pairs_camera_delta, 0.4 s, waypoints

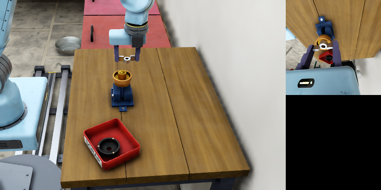R -23 -117 966, -5 76 64, 99 -4 11, 51. Camera 666, 4 -77 -64

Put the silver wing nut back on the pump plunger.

position x=-13 y=+10 z=-31 rotation rx=-0.3 ry=-1.3 rz=-0.9 grip=-10
